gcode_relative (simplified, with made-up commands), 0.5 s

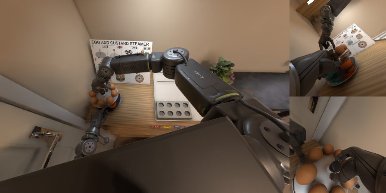R 496 151 137, 0 -3 -100, 21 98 -3, 38, tips 12 16 104, 20 67 105, 5 65 105, -8 34 51, -18 33 45. L 370 159 67, 56 -30 -77, -78 11 -61, 0, tips 28 -65 79, 24 -92 101, 4 -33 53, -8 -32 50, -19 -32 46. Base. Head -15 60. Camera 116 -17 632, 48 -13 -87, -26 -97 0

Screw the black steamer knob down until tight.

T1 G91 G1 X0.1 Y1.1 Z-0.3 A0.5 B0.1 C38.1 S36.6
T1 M100 (index) 0.0 -3.3 0.0
T1 M100 (middle) -0.1 -1.1 -0.2
T1 M100 (ring) 0.1 -0.3 2.6
T1 M100 (little) -0.1 0.1 2.5
T2 G91 G1 X-0.1 Y0.5 Z0.0
T2 M100 (index) 0.0 -0.3 0.9
